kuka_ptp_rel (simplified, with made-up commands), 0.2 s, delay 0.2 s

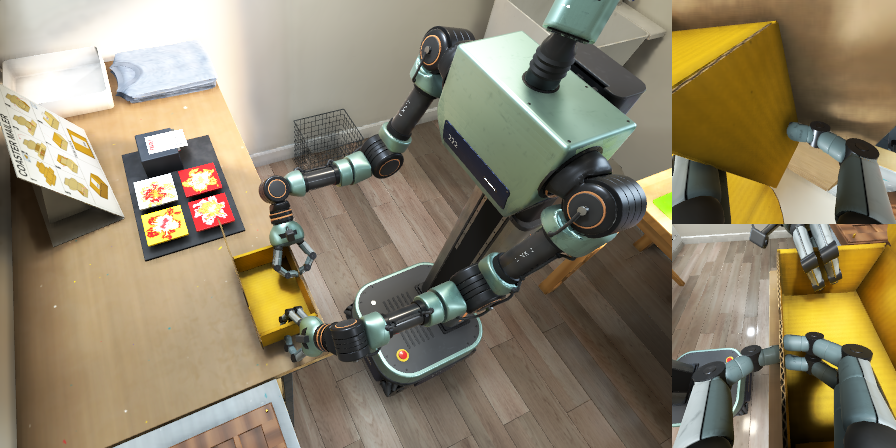R joints 15 1 80 53 -90 4, 503 -61 44, 4 79 -61, 100 -5 1, 0, tips 0 -9 128, 12 6 129, -12 6 130. L joints 14 -7 80 28 -68 -104, 588 60 19, 42 -54 -73, 27 84 -47, 12, tips 0 12 126, 12 -20 130, -12 -16 131. Torso joints 746. Base. Camera 700 421 1028, -30 -49 -82, -90 43 7

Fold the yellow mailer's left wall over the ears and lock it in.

R: PTP_REL {A1 -0.02, A2 0.01, A3 -0.04, A4 0.01, A5 0.04, A6 -0.06}
L: PTP_REL {A1 -0.05, A2 -0.11, A3 0.83, A4 -0.29, A5 -0.66, A6 0.42}
L: GRIP(0.0)
L: SET_thumb({thumb_x 0.0, thumb_y 2.3, thumb_z 0.3})
L: SET_index({index_x 0.0, index_y -3.0, index_z 1.5})
L: SET_middle({middle_x 0.0, middle_y -2.5, middle_z 0.8})
